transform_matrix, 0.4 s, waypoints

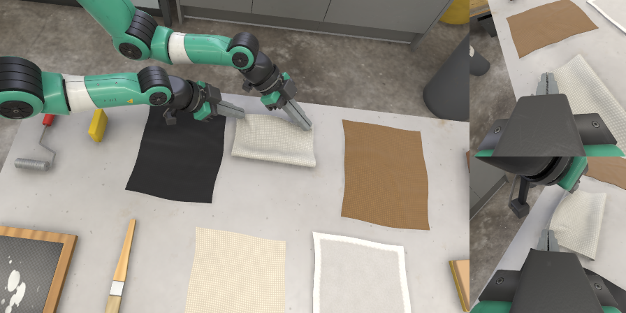R 349 345 27, 44 60 -67, 81 -59 0, 1. L 491 434 27, 74 18 -64, 24 -97 1, 2. Base. Camera 610 -6 765, -24 32 -92, 74 67 4
right matrix: 0.394 0.808 0.438 0.349 0.538 -0.589 0.603 0.345 0.745 -0.002 -0.667 0.027; gripper: 0.001
left matrix: 0.624 0.240 0.744 0.491 0.160 -0.971 0.179 0.434 0.765 0.007 -0.644 0.027; gripper: 0.002
base: 0.000 0.000 0.000

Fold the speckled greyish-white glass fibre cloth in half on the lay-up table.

right matrix: 0.396 0.806 0.439 0.349 0.537 -0.592 0.601 0.345 0.745 -0.002 -0.667 0.027; gripper: 0.030
left matrix: 0.624 0.241 0.743 0.490 0.161 -0.970 0.179 0.435 0.764 0.008 -0.645 0.026; gripper: 0.030
